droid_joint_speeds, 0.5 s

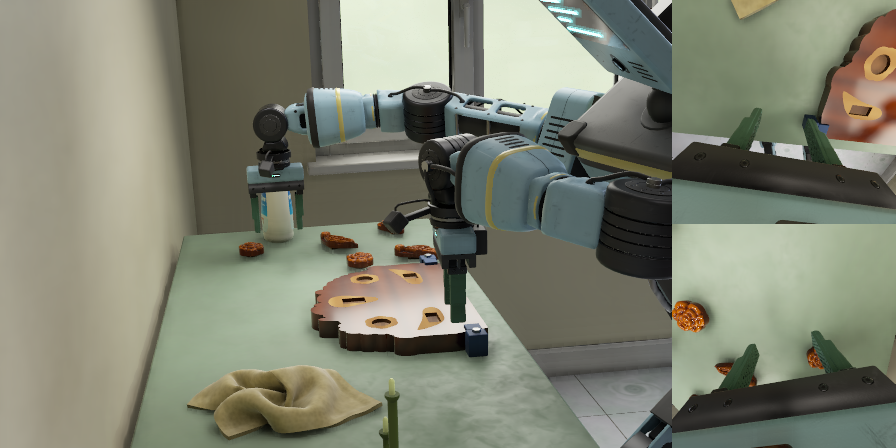R joints -35 122 54 40 112 -86 -97, 550 -663 85, 0 1 -100, 97 -26 0, 74. L joints 130 7 -85 88 95 -95 59, 492 -37 108, -1 -1 -100, -37 -93 1, 60. Torso joints 278. Base. Camera 1078 1024 568, -35 -90 -27, -93 37 -5

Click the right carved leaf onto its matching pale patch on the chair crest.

[0.21, -0.22, 0.02, 0.30, -0.19, -0.08, 1.24, 0.46, 0.00, 0.00, 0.00, 0.00, 0.00, 0.00, 0.00, 0.45, 0.000, 0.000, 0.000, 0.000]
